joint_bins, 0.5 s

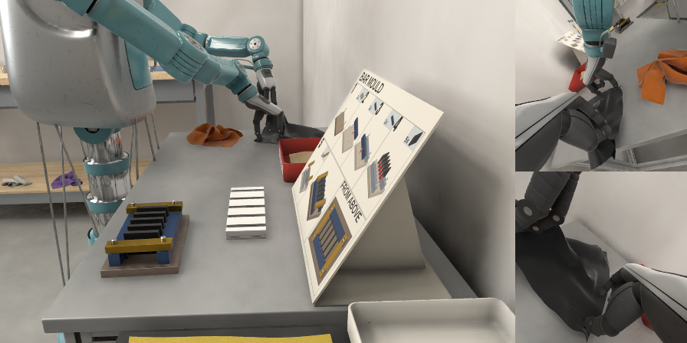R joints 53 -15 -87 54 12 -77 93, 470 109 15, 0 0 -100, 98 -20 0, 29, tips 14 16 124, 15 77 126, 6 44 74. L joints 35 47 -39 85 84 -64 -56, 466 265 67, 0 0 -100, -34 94 0, 0, tips 13 -48 120, 22 -47 123, 4 -55 125. Torso joints 372. Base. Camera 428 -1217 383, 0 94 -34, 100 -1 -3

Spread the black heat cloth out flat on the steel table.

128 128 128 129 128 127 128 44 127 129 128 128 123 128 128 128 128 128 128 128 128 128 128 128 0 128 128 128 128 128 128 128 128 128 128 128 128 128
